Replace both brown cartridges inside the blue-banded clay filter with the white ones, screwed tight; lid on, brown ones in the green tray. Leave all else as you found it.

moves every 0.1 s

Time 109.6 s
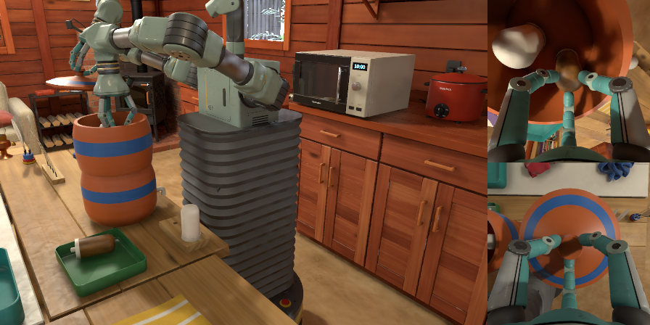C521 R362538582457584467480527594028t500479645i521513646m483511645e379524660 L411571513504600494598497520034t500525646i522488647m478487646e469508481

L501506500498450503500
L501506500497434504500e495513496
L502505500497426504500
L502505500497424505500
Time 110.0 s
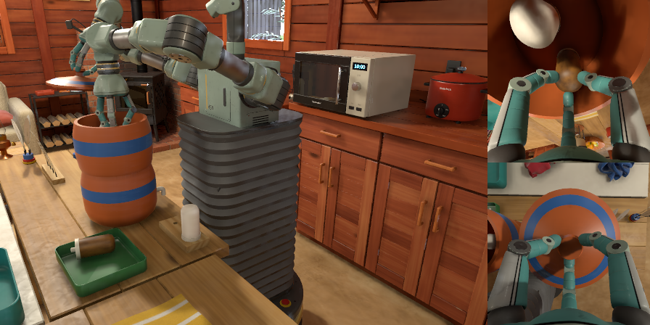C521 R362538581457584467480527594028t500479645i521513646m483511645e379524660 L411571513505600493571501571033t500523645i521487646m478487646e469510481

L502505500497422505500
L502505500497422505500
L502505500496422505500
L502505500496422505500
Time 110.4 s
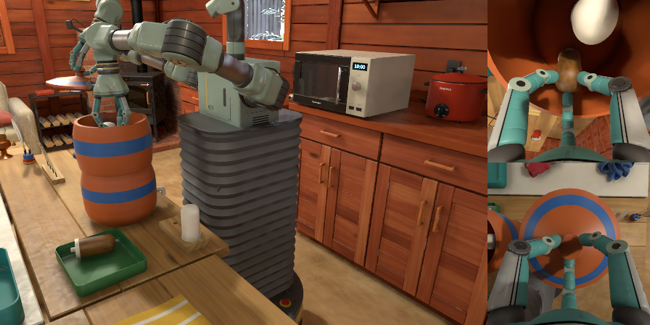C521 R362538581457584467480527594028t500479645i521513646m483511645e379524660 L411571513505600494496506600033t500522645i521487646m479485646e468512480

L502506500496422505500
L502506500496422505500t500499500i492505497m505508497
L502506500497422505500e495517495
L502506500497422505500e494518496
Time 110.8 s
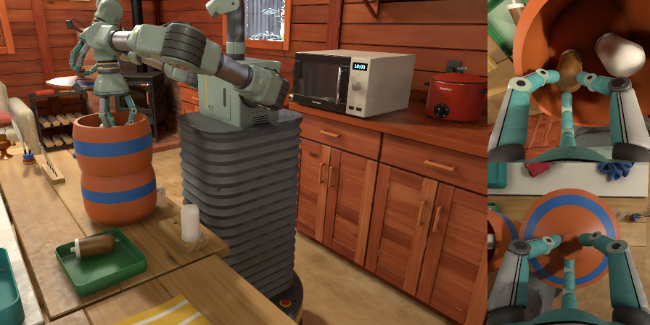C521 R362538581457584467480527594028t500479645i521513646m483511645e379524660 L411571513504600494423507564032t500522645i521488646m480484646e468514479

L502506500497422504500i493503498m505507498e494518496
L502506500496422504500e494517497
L501506500496422504500
L501506501496422504500
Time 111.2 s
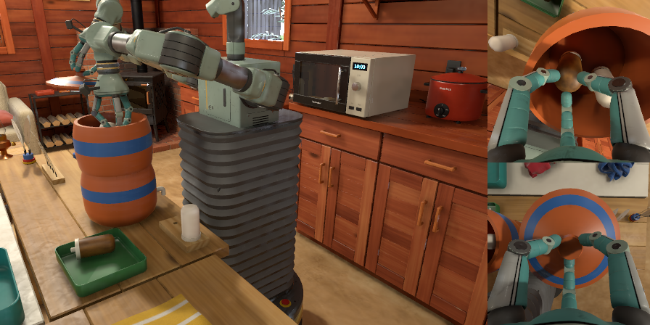C521 R362538581457584467481527594028t500479645i521513646m483511645e379524660 L411570513504600494401504486032t500523645i522490646m481484645e467518478

L502506500496423505500
L501506500496423505500
L501506500496422505500m503506499
L501506500497422504500t500497499
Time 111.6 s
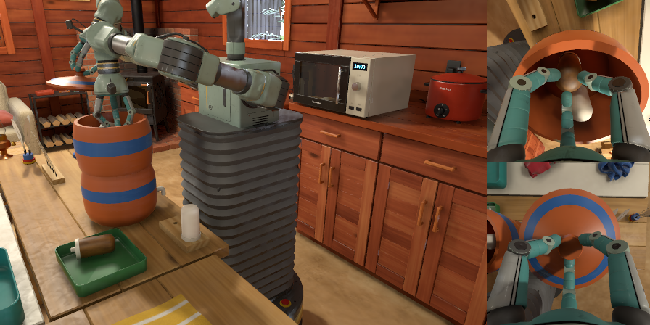C521 R362538582457584467480527594028t500479645i521513646m483511645e379524660 L411570513504600494443497418032t500524646i523491646m481486645e466521477

L501506500497422504500e492522498
L501506500497422504500e492523498
L501506499496422505500e492525498
L501506499496422505500
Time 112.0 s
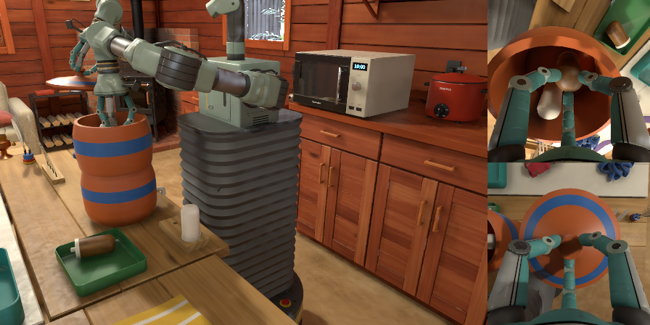C521 R362538581457584467480527594028t500479645i521513646m483511645e379524660 L411570513505600494512494401031t500524646i522492645m480488645e464526476

L501506499496422505500e495517499
L502506499496422504500
L502506499496422504500
Rt501523488i458481467m540480463 L502506499496422504500
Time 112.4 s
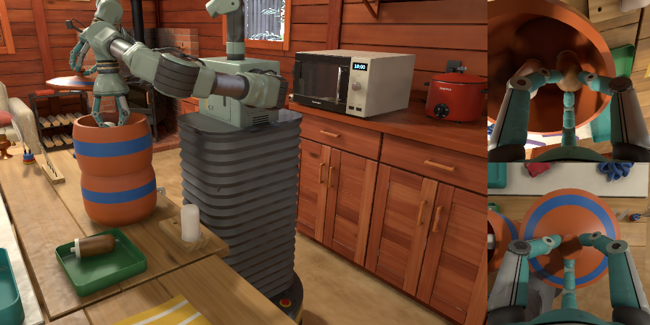C521 R361538582457584467481527594028t500479645i521513646m483511645e379524660 L411570513504600494581493442031t500524646i521491645m479488645e463530476

L502506499496426504500i495501499m506503498e493523501
L502506499497445503500e492522502
Rt501523488i458480466m540481464 L502506500498467502500e495517501
hold
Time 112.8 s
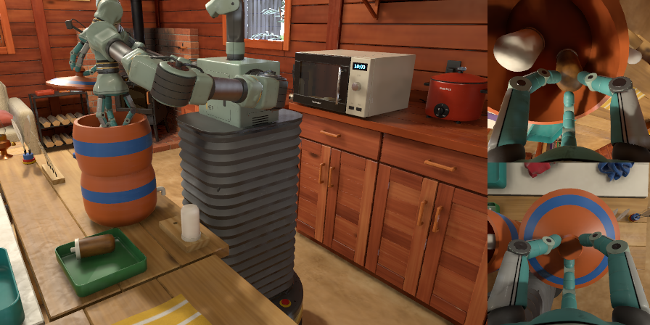C521 R361538581457584467480527594028t500479645i520513646m483511645e379524660 L411570513504600494599497513031t500523645i520490644m479488646e461535477

L503506500
hold
hold
L502497500500501499500i495501500m506503498
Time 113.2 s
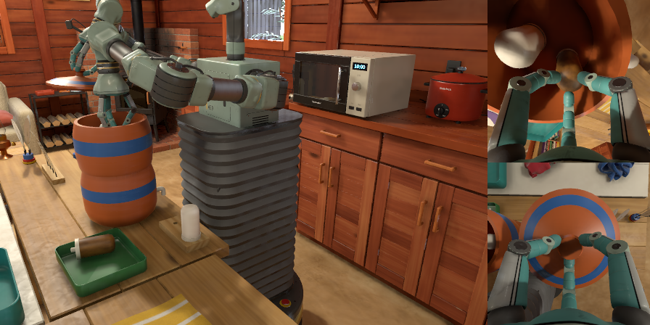C521 R361538581457584467480527594028t500479645i521513646m483511645e379524660 L411570513504600494598497517031t500523645i520490644m479488646e461535477

L502489500500507499500t500499500i497500500m504502499
L502488500501526498500t500503501i501498501m499499500
L503489500502548497500t500506502i505496502m496498501
L503494500503565496500m495497501
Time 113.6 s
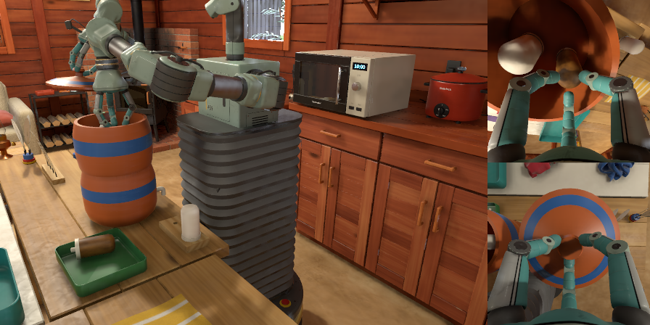C521 R361538581457584467481527594028t500479645i521513646m483511645e379524660 L411568513505600494599495487036t500527646i522487646m478487646e462531477

L503496500504573495500
L502498500504576495500t500501500i502499500
L502498500504577495500
L502499500504577496500e504487501
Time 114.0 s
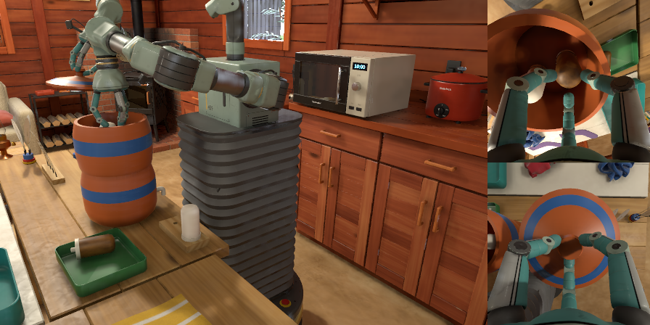C521 R361538581457584467480527594028t500479645i520513646m483511645e379524660 L411567513505600494558492419040t500528647i524486647m476486646e464525477

L502499500504577496500
L502499500504577496500
L502499499504577495500
L502498500504577495500
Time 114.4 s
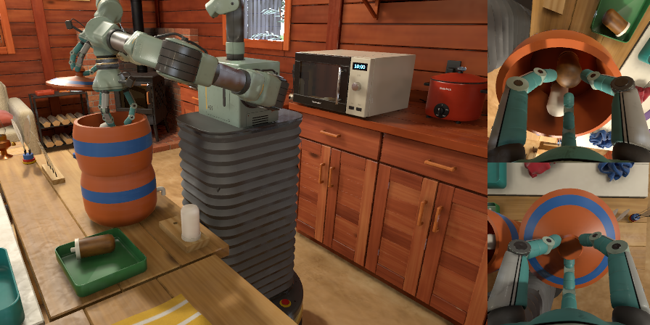C521 R361538581457584467480527594028t500479645i520513646m483511645e379524660 L411567513505600494479495402040t500528647i525486647m476486646e465521477

L502499500504577495500
L502498500504577496500e502490503
L502499500504577496500
L502498499504577496500
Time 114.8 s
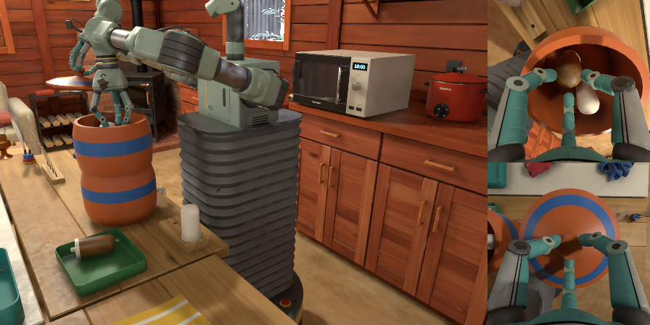C521 R361538581457584467480527594028t500479645i520513646m483511645e379524660 L411567513505600494420501440041t500528647i525486647m476486646e467517478

L502499499504577496500
L502499500504577496500
L502499500504577496500
L502499500503577496500
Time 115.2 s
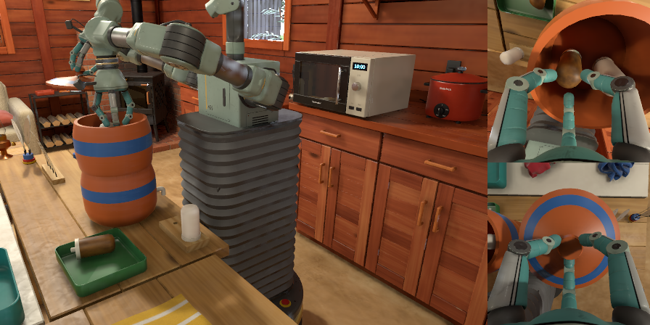C521 R361538581457584467480527594028t500479645i520513646m483511645e379524660 L411567513505600494405506529041t500528647i525486647m476486646e468513479

L502498500503577496500
L502498500503577496500
L502499500504577495500e500496503
L502499500504577495500
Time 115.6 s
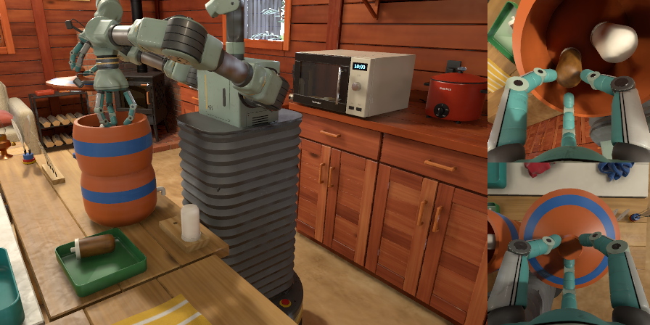C521 R361538581457584467481527594028t500479645i520513646m483511645e379524660 L411567513505600494457508590041t500528647i525486647m476486646e469510480

L501499500504577495500
L501499500504578495500
L502499500504578495500
L502498500504577496500
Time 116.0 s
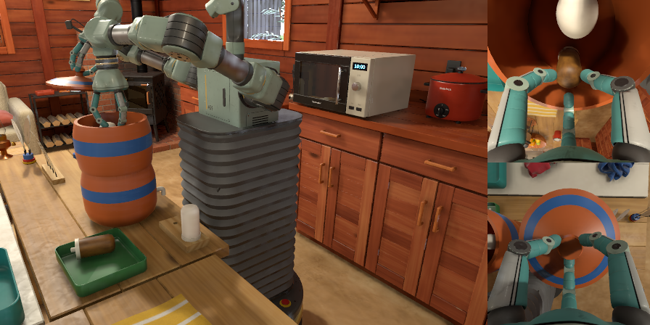C521 R361538581457584467481527594028t500479645i520513646m483511645e379524660 L411567513505600494538504592041t500528647i525486647m476486646e469508481

L502498500504577496500
L502499499504577496500
L502499499503574496500
L502499500502554497500
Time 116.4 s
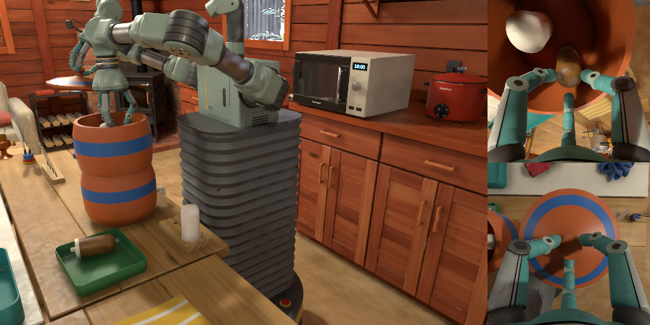C521 R361538581457584467480527594028t500479645i520513646m483511645e379524660 L411567513504600494590498544041t500528647i525486647m476486646e470507482

L502499500501532498500
hold
hold
hold
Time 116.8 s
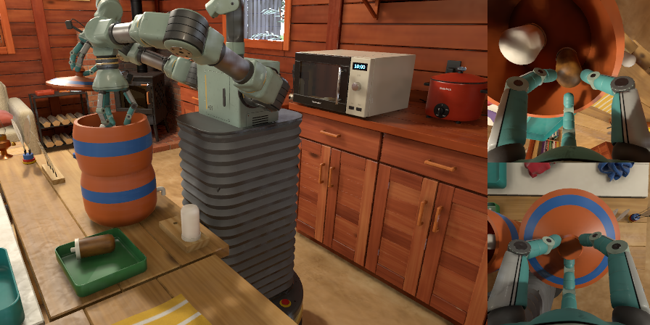C521 R361538581457584467480527594028t500479645i520513646m483511645e379524660 L411567513505600494598496517041t500528647i525486647m476486646e470506482

hold
L502507500t500496500i496502500m503502500
L502515500500499500500t500495500m504502500
L502516500500497500500t500495500i496503500m504502500
L502510500500491501500t500499500i499501500m501501500
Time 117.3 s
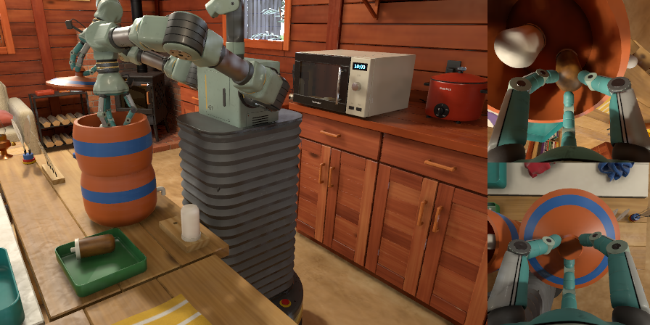C521 R361538581457584467480527594028t500479645i520513646m483511645e379524660 L411570513505600494598496518033t500524647i521488647m478488646e469508482

Rt501524488i459479467 L502506500499472502500t500494498i493504497m507504498
L502506500498451503500e496512496
L502506500497434504500i493504497
L502506500497426504500
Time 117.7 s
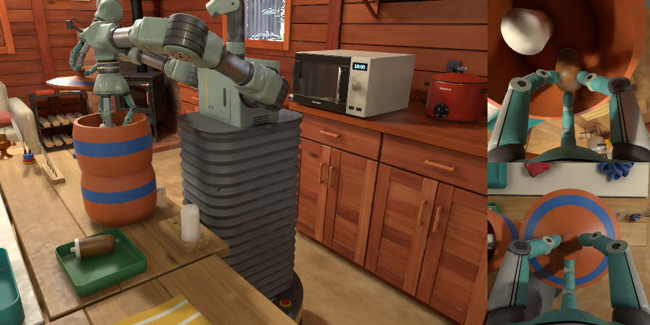C521 R362538581457584467480527594028t500479645i521513646m483511645e379524660 L411570513504600494588499547032t500523646i521488646m479487646e469509481

L502506499497423505500
L502506499497422505500
L502506499497422505500m507506497
L502506499496422505500
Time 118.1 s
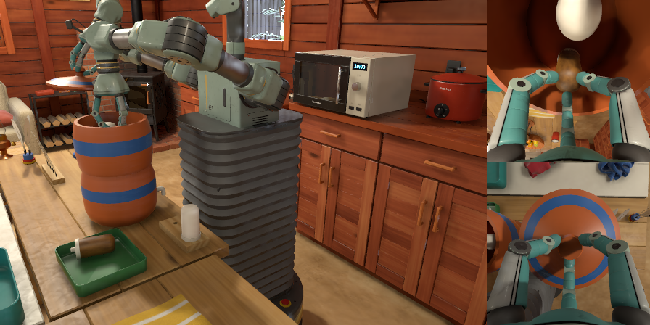C521 R362538582457584467481527594028t500479646i521513646m483511645e379524660 L411570513505600494517505598032t500521645i521486646m479485646e469511480

L502506499496422505500
L502506500496422505500e494515496
L502506500496422504500
L502506500497422504500
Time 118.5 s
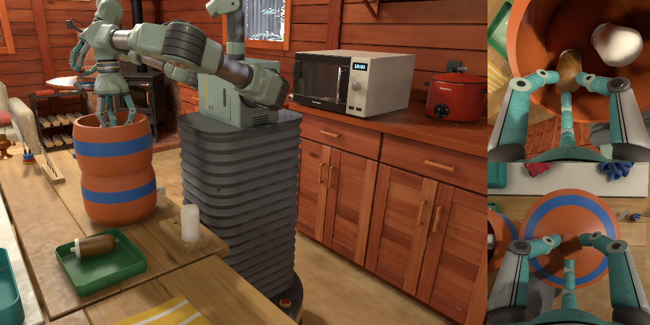C521 R362538581457584467480527594028t500479646i521513646m483511645e379524660 L411570513504600494438507578031t500520645i521487646m481483646e468513479

L502506500497422504500i492505497m506509497
L502506500496422505500t500496499i490506496m507510497
L502506500496422504500t500498500i492504497m504508498
L502506500496422504500
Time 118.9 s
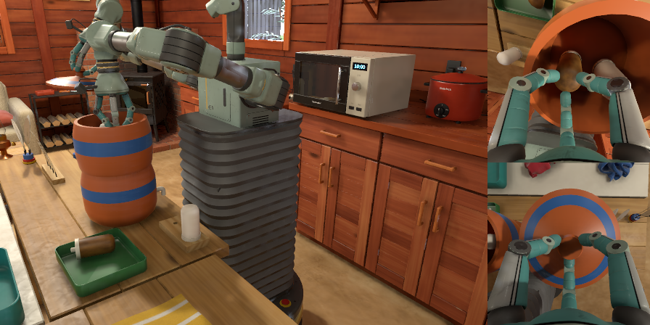C521 R362538581457584467480527594028t500479646i521513646m483511645e379524660 L411570513504600494400505507031t500521645i522489646m482483645e467516478

L502506500496422504500e493519497
L502506500496422504500
L502506500496422504500
L501506500496422505500
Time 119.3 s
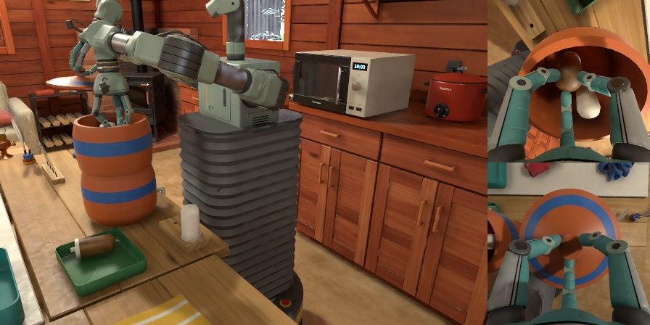C521 R362538582457584467481527594028t500479646i521513646m483511645e379524660 L411570513504600494427499431031t500522646i522490646m482485645e466520477

L501506500496422505500
L501507500496422505500
L501507500497422504500i492501498
L501506499497422504500e493522498
